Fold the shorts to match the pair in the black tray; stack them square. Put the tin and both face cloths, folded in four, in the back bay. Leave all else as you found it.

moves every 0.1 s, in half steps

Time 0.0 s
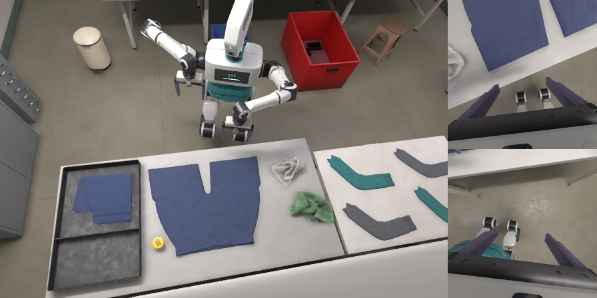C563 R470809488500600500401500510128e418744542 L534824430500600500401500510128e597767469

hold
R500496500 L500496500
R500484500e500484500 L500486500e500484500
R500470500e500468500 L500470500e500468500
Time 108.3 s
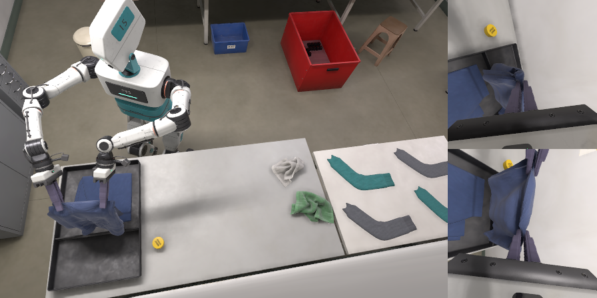C563 R348785316525563427506424436008e303755434 L390785320491563423506423436007e466734399

R502522488493496499500 L502524494493496499500
R501514493494498501500 L501516496
R500506497 L501508498498498499500
R500502500
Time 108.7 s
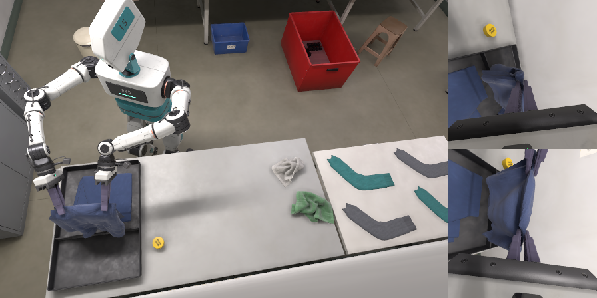C563 R348789314527561425506421438008e303758434 L390789319493561421507421439007e464736398

hold
hold
hold
hold
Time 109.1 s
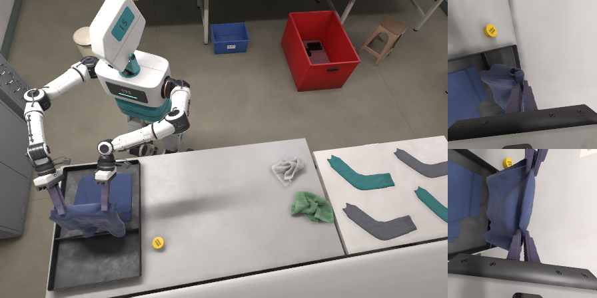C563 R348789314527561425506421438008e303758434 L390789319493561421506421439007e464736398

hold
hold
hold
hold
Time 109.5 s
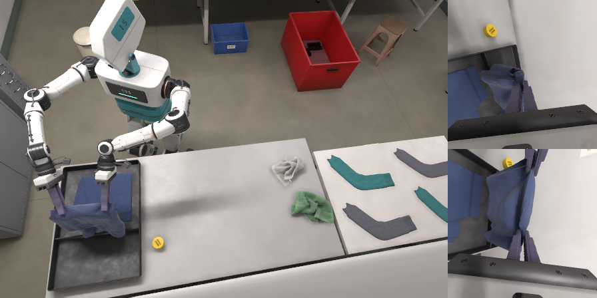C563 R348789314527561425506421438008e303758434 L390789319493561421507421439007e464736398

hold
hold
hold
R498500506 L501500506
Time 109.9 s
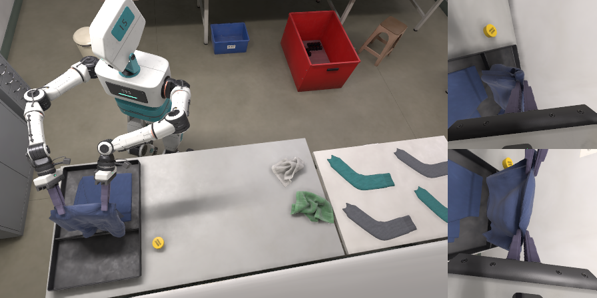C563 R348789315527561425506421438008e303758434 L390789319493561421507421439007e464736398

R497500513 L500500513
R495502519 L499500520
R494504523499498502500 L497504526
R494508526 L498510527
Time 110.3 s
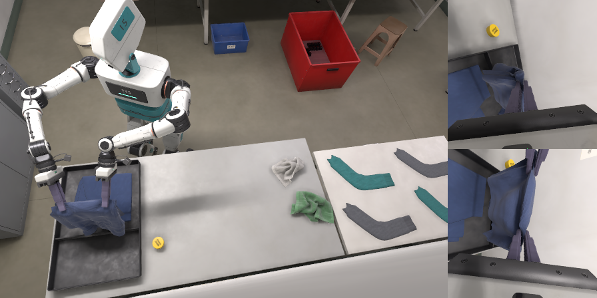C563 R348790319527561425507421439008e299758437 L389790324493561421507421439007e465735399

R494512526 L497512526
R495518522 L498516522
R495522519 L499522520498498499500
R494528516 L499528517
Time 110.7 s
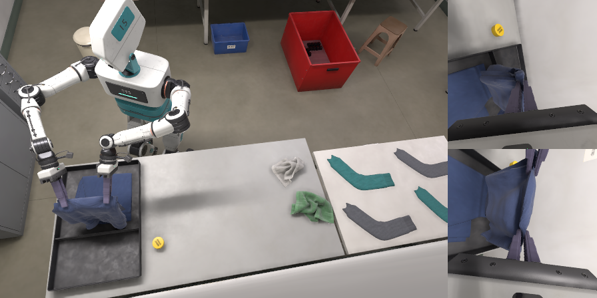C563 R347794324527561425507421439008e294759440 L389794328493560421507421439007e465735399

R496532515e484508513 L499532514
R497532513e487510510 L500532513
R497530513e488512508 L500530513
R495532512e488512508 L500530513
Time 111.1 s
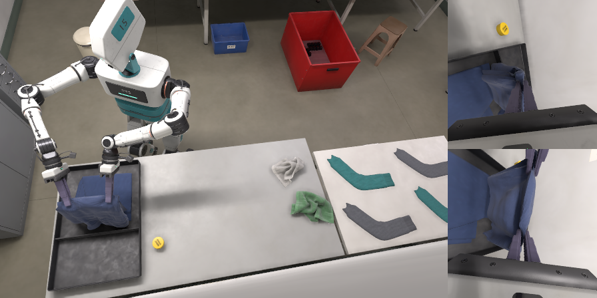C563 R347801327527561425507421439008e291762442 L388801331493560421507421439007e464737397

R495532512e490508510 L500532513
R495532512 L501530511500500500500e497508497
R497530513 L500530513
R496526515498500499500 L499528514
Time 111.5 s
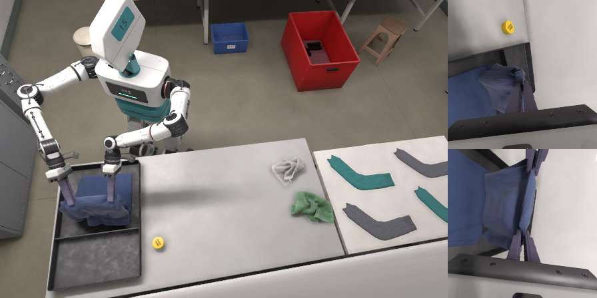C563 R346808329528560425507421439008e289763444 L388808334493560421507421439007e462739396

R496528515 L499530517
R494528516 L498526519
R495526519 L499524520
R495524522 L499522520
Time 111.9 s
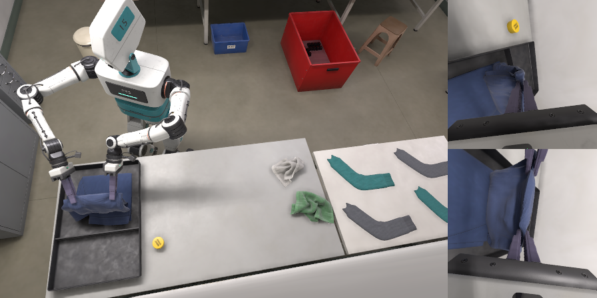C563 R346813333528560425507421439008e286766446 L387813338493560421507421439007e461741395

R495520519 L499520517
R496514515 L499514514
R497510510 L500508510
L501504506
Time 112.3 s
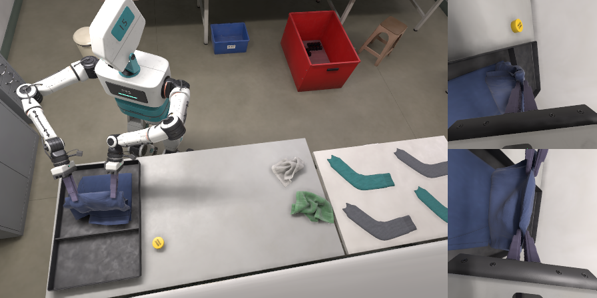C563 R345816336528560425507421439008e284768448 L387816341493560421507421439007e460743395

hold
hold
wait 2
R497504503 L501504506
R495510509 L500510510
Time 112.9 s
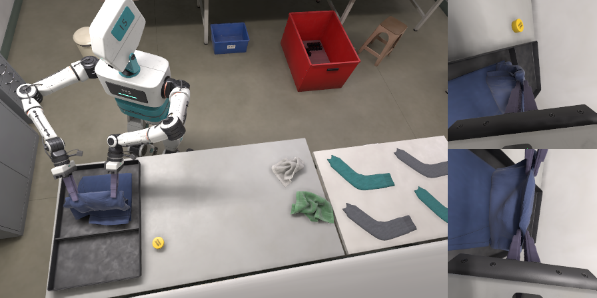C563 R345817337528560425507421439008e284768449 L387817342493560421507421439007e459743395

R496516515 L499516514
R495520519 L499520520
R494524523500500503500 L500524526
R494528526 L498526527
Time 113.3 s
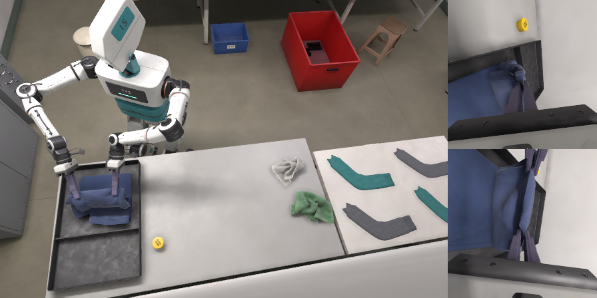C563 R344821341528560425507421439008e282770451 L386821346493560421507421439007e457745394

R494528529 L498528527
R493528528 L497528529e481508498
R493528528 L498526527e480506499
R493528528 L498528527
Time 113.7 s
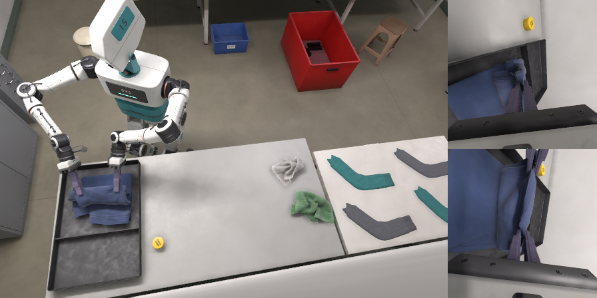C563 R344827348528560425507421439008e279774455 L385827352493560420507421439007e454747393

R493528528 L499530530503498500500
R493528528 L499528530
R493530528 L497528529
R493530528 L498530527
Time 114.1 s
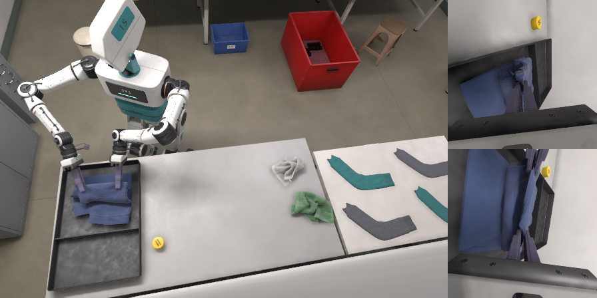C563 R343834354528560425508421439008e276777459 L384834358493561421507421439007e450751393

R493528528 L498528527
R493528528 L499528530
R494528529 L499528530
R491528529 L497528529
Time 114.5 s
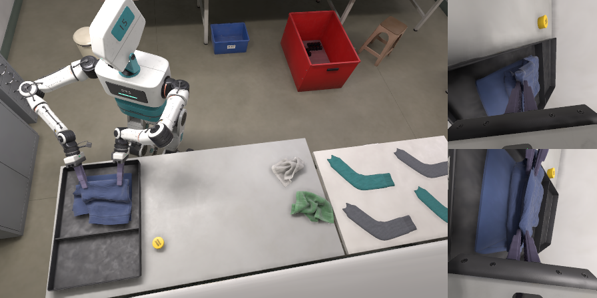C563 R342839360528560425508421439008e274781464 L384840365493561421507421439007e445755392

R491526529 L497526532
R493526531 L497524532
R494524529 L497522529
R492520525 L498520524
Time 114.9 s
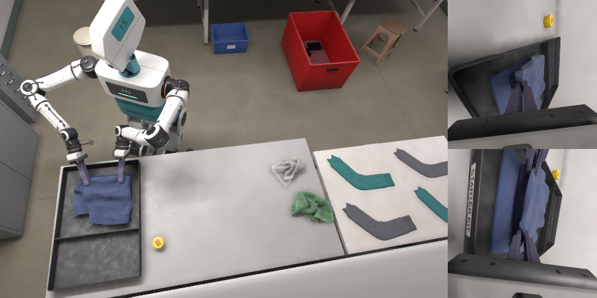C563 R341845366528560425507421439008e272784469 L383844371493561421507421439007e440760392

R495516519 L499516520
R495512512 L500510516
R495506506 L501506508
R496502502
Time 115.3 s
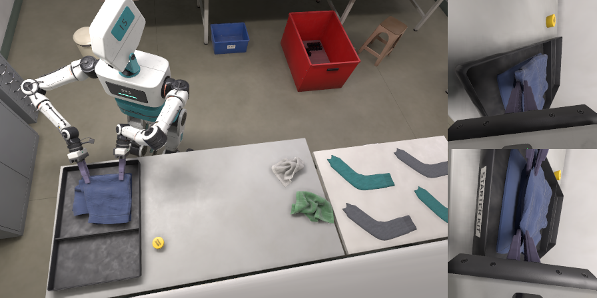C563 R341846369528560425507421439008e272786471 L382846374493561421507421439007e438762393

hold
hold
hold
hold
L503502500
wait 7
R496506505502502501500 L502506504503500500500
R497510510506502502500 L504510508506500499500
R497512513509502502500 L505512512506500499500
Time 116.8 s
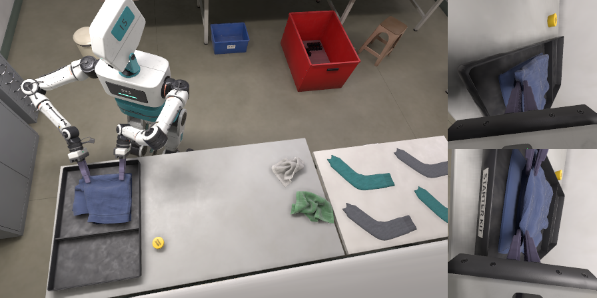C563 R341847370528562426507422438008e272786472 L382847374493562422507422438007e438762393

R497512513 L504512514507498501500
R497512513506500502500 L504512514508498499500
R497512510506500502500 L503510513507498498500
R496508505506500502500
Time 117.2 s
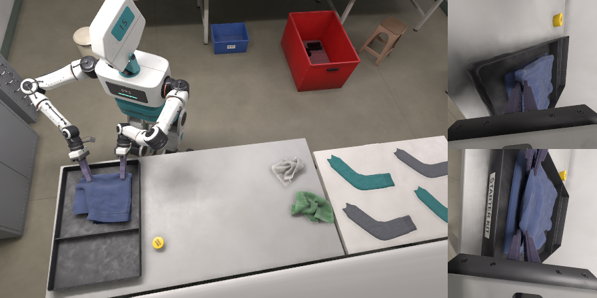C563 R341849372527565429508425435008e271785472 L383849377493565425508425434007e439763392

L502504504
hold
hold
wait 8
R497502500500502500510 L503502500503500500511
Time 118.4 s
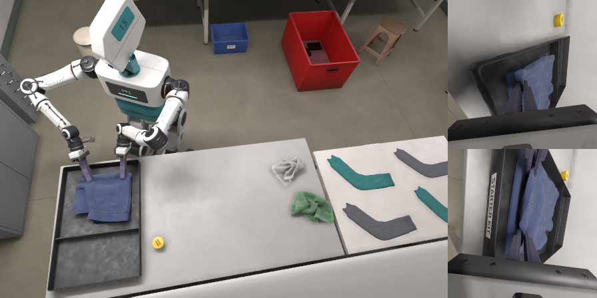C563 R341849373528566430508426434008e271784471 L382849378493565425508425434007e438763392

R497500500500502500518 L503500500503500500519
R497500500502500501500 L503498503
R497500500 L503498503
R499500502 L502500501
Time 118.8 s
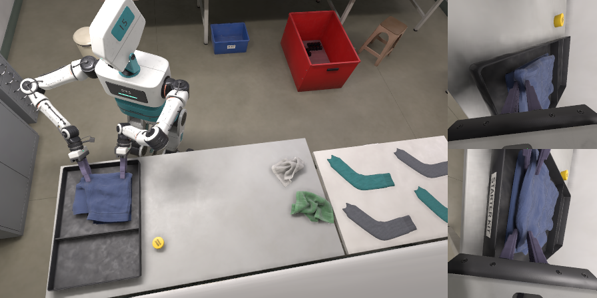C563 R340849373527566430508426433026e271784472 L383849378493566425508426433026e439763392

L499500502503498500500
R501498506 L498498506e496492502
R498492512e497486503 L498492512503500500500
R497482523503500500500e491478514 L497482523
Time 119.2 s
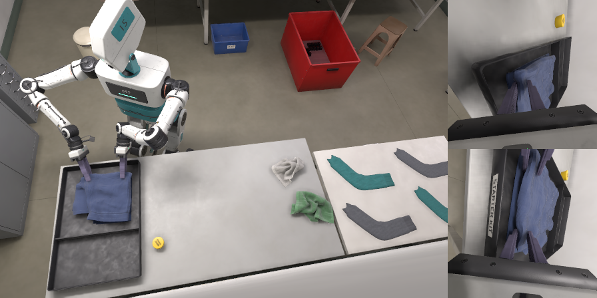C563 R340848374527566430508426433026e271783472 L383848379494567426508427432026e439762393

R495474532504500501500 L496472533503500500500
R496468533504500501500 L495468532504500501500
R496464527504500501503 L496466527504500501504
R496466520510500500500 L499464520509500502500
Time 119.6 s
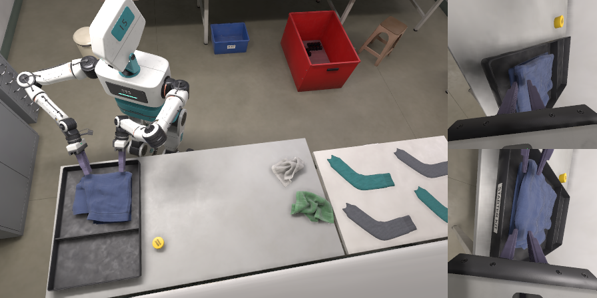C563 R339841381527568432508428431026e268778477 L382841386493569428508429430026e438758393

R497466513514500501506 L501464514514500501506
R494464508516500503500 L502464510514500501500
R491462508516500503500 L505462509514500501500
R489462507516500503500 L506460508516500503500
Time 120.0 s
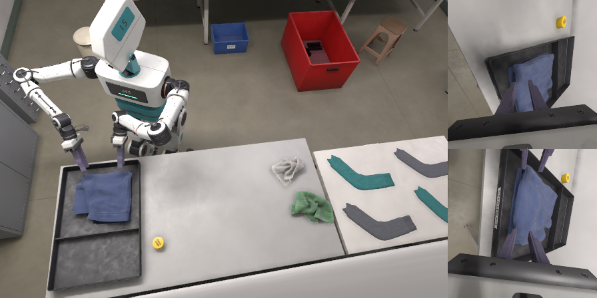C563 R337833383525576440509436423032e268772477 L382833389492577436509437423032e445752393

R491462505517500501505 L508462506516500503505
R492462504516500500500 L508462506514500501500
R493462502514500501504 L507462504516500500504
R493464499516500503500 L508462499516500500500
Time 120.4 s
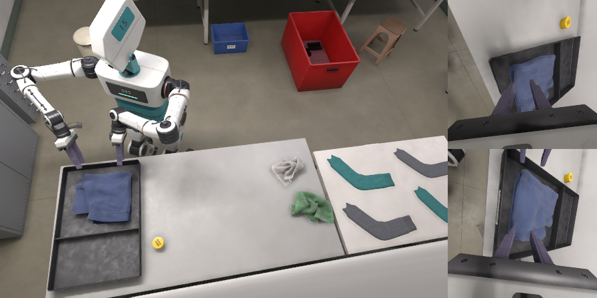C563 R335825384525583449510446416041e269766475 L384824390491584446510447416041e455748393

R494464495516500503504 L510464498514500501504
R492462491514500501500 L511464493514500501500
R490464490514500501503e514474473 L510464490514500501503
R493468486512500502500e515470476 L509468489513498503500
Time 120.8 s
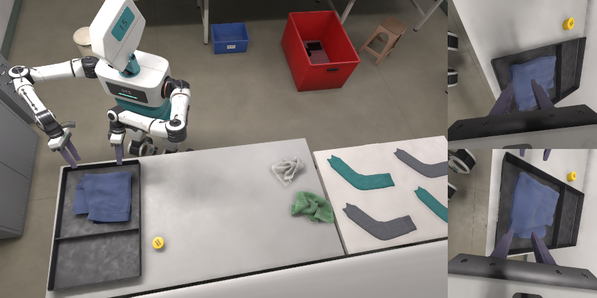C563 R334816382524588460510456411048e272761469 L386816389490589456510457410048e463746394

R495472488512500502500e515478476 L509474489512498502500
R495478491509500502500 L508480491509500502500
R498486493506500499500 L506484492504500501500
R498492496503500500500 L503492497503500500500
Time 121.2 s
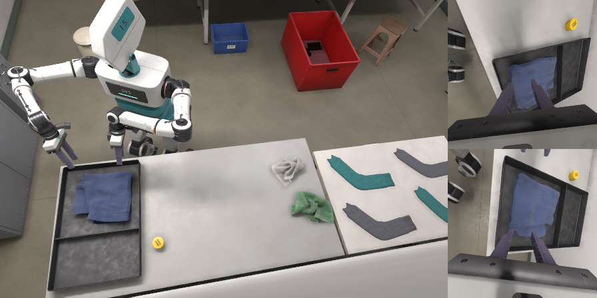C563 R333812380523591466511462408048e274758465 L388811387489592462511463408048e469745394

hold
hold
hold
R500502497500504500500 L501500498498502499500
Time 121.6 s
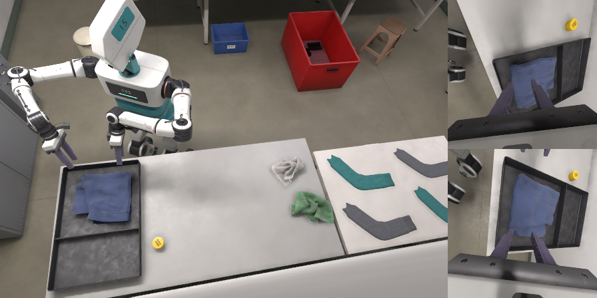C563 R333811380523591466511463408048e275757464 L388811387489592463511464407048e469745394

R498504496498508499503 L504500498500506497503
R498504496500510497500 L505500497500508497500
R498504496499512494504 L505500497500510497500
R498504493499516494500 L507500498501514496500
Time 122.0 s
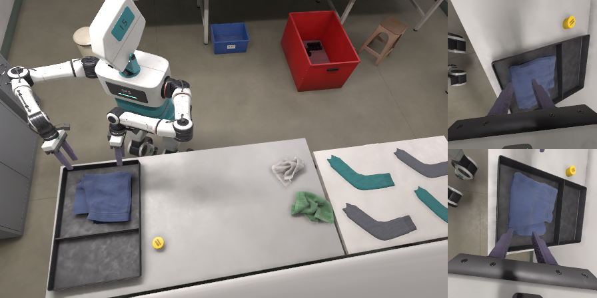C563 R332812379523590464503462407052e274758465 L389811386489592463505463407051e470746394

R496506492499520494500 L507500498502516494500e510494503
R498506490498524493500 L508498496501518493500
R496508489498526493504 L509498495498520493500
R495508488498528493500 L511500496501522493500
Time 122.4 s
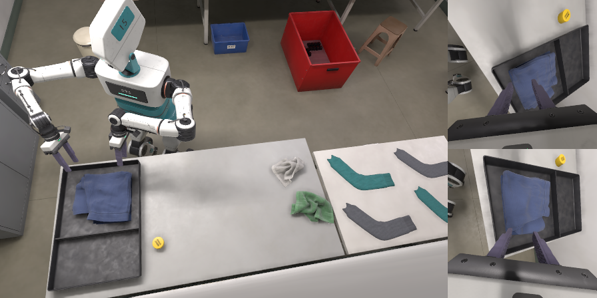C563 R332813377520589459485462409056e274758465 L391811385488593465490463407051e473745395

R495508488499528492500 L512500495501522493503
R493508489499528492500 L512500495501522493500
R493508489498528490504 L511498496499522492504
R495506488496528492500 L511498496499522492500
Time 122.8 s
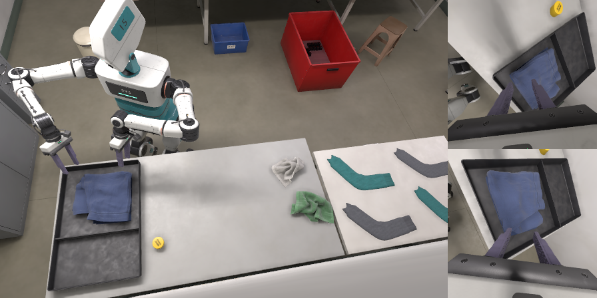C563 R330815374517587454463463415060e274760465 L394811384488594467472465411056e476746395

R495506488498528493500 L512498495499522492500
R495508488499528492500e504494495 L512500495502522491500
R493510489499528492503 L512500495502522491500
R493506489499528492500 L511500496501522493500
